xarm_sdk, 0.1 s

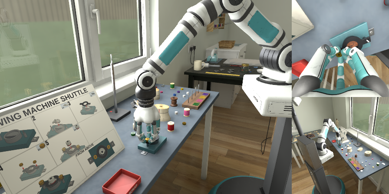R 583 253 53, -1 0 -100, -99 16 1, 11, tips 0 -13 146, 9 2 145, 3 12 148, -8 13 146, -13 -11 147. Base. Camera 431 965 506, 20 -92 -35, -98 -20 -3
arm.set_servo_cartesian([582.8, 252.5, 52.6, 179.3, -0.2, -99.0])
arm.set_gripper_position(60)
arm.move_thumb(0.0, -13.4, 146.2)
arm.move_index(9.3, 2.5, 144.5)
arm.move_middle(3.4, 11.7, 147.8)
arm.move_ring(-7.7, 13.2, 146.1)
arm.move_little(-13.5, -11.3, 146.8)
base.move(0.0, 0.0, 0.0)

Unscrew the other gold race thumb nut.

arm.set_servo_cartesian([584.6, 255.6, 54.8, 179.7, 0.0, -94.9])
arm.set_gripper_position(0)
arm.move_thumb(0.0, -4.8, 141.2)
arm.move_index(-0.9, -1.6, 139.6)
arm.move_middle(1.0, -7.4, 137.8)
arm.move_ring(2.7, 3.6, 138.2)
arm.move_little(-8.8, 5.3, 142.0)
base.move(0.0, 0.1, 0.0)
